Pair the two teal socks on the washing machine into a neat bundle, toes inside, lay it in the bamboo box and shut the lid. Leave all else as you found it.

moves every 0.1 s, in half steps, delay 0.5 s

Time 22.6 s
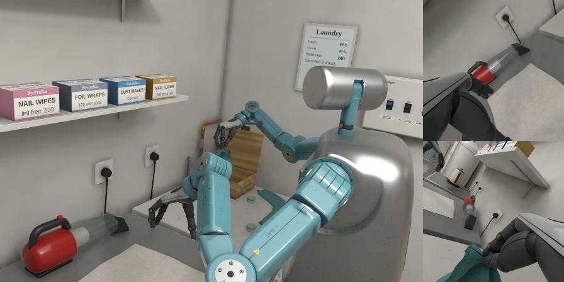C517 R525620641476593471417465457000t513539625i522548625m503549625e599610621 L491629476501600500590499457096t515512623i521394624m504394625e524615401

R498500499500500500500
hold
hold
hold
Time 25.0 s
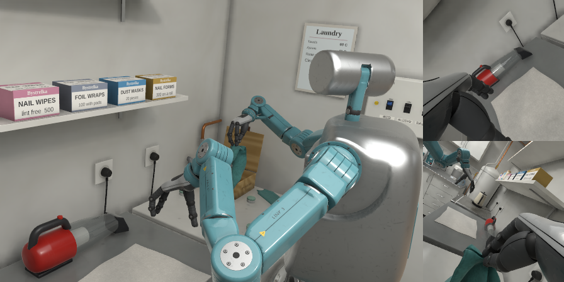C517 R540613627487591460433462436000t513540625i522548625m503549625e608605621 L491622476501600500590499457096t515512623i521394624m504394625e526606401

R559500447490464499500e541484510
R557500448492466499500e535486508
R554498451491468501500t508542477e527494503
R548500455492470499500
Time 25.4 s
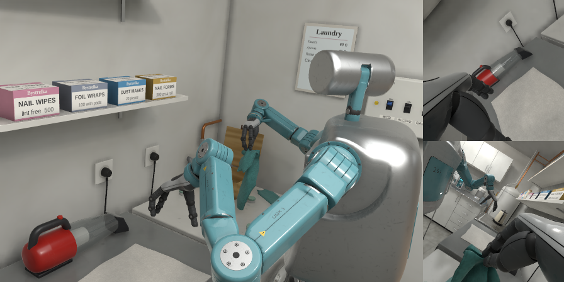C517 R553613616499588452452458423000t512540625i522547625m502549625e617605623 L491622476501600500590499457096t515512623i521394624m504394625e526606401

R541500464492476499500
R532500471494482500500
R525498477496486501500
R516500485498490499500
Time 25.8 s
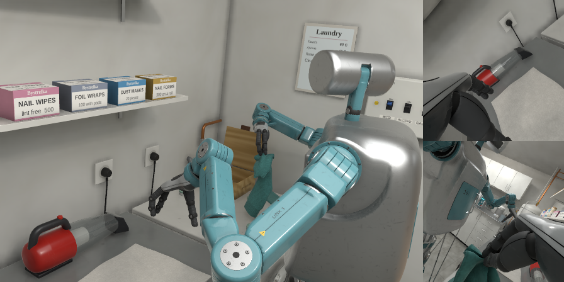C517 R566613604511585449472453416000t512540625i522547625m502549625e626602625 L491622476501600500590499457096t515512623i521394624m504394625e526606401

R510500491498492499500
R506500496
hold
R500500500
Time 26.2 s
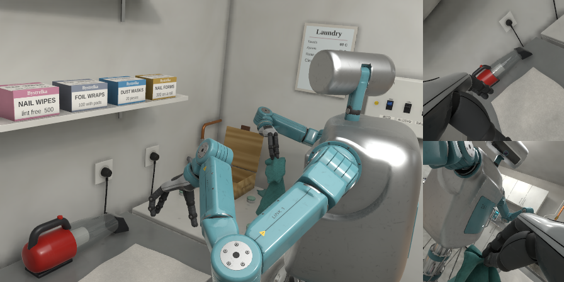C517 R575613596520583447488449415000t512540625i522547625m502550625e630603624 L491622476501600500590499457096t515512623i521394624m504394625e526606401

hold
hold
hold
hold
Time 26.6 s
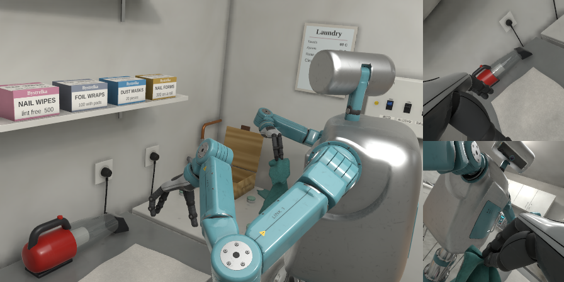C517 R578612594523582448493448415000t512540625i522547625m502550625e631604624 L491622476501600500590499457096t515512623i521394624m504394625e526606401

R509522499
R519546500503500499500
R531554503507500498500
R540552506511500500500
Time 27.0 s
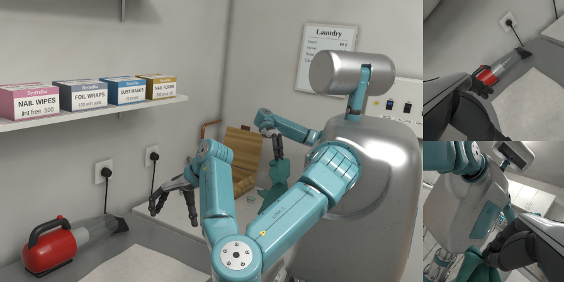C517 R578612594523582448493448415000t512540625i522547625m502550625e631604624 L491622476501600500590499457096t515512623i521394624m504394625e526606401

R541552515512500502500
R539554529513502505500e545472503
R535556540514504507500e542458508
R531556549514504507500e533460508
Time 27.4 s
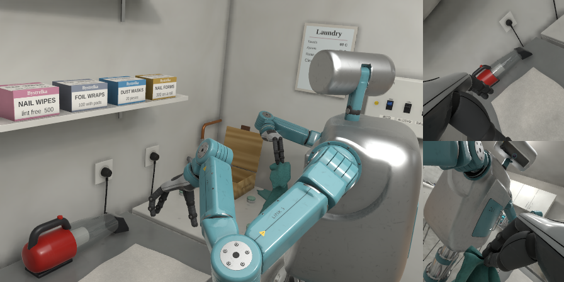C517 R580617594523582448493448415000t512540625i522547625m502550625e634605624 L491622476501600500590499457096t515512623i521394624m504394625e526606401

R525556554514500507500
R520554556516498510500
R517554555516496510500
R514554556516494508500
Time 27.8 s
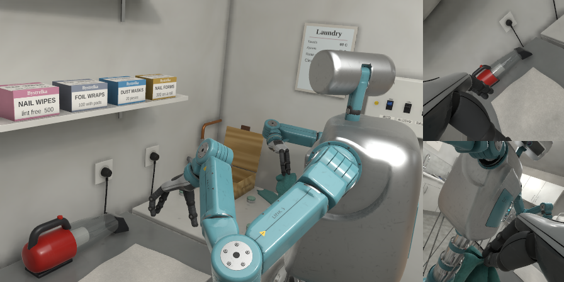C517 R588629597522587455492456411000t512541625i522547625m502550625e643601624 L491622476501600500590499457096t515512623i521394624m504394625e526606401

R511554557514494507500
R511554559514492509500e485508501
R512552562516488510500e482502504
R512548562516486510500e478508501
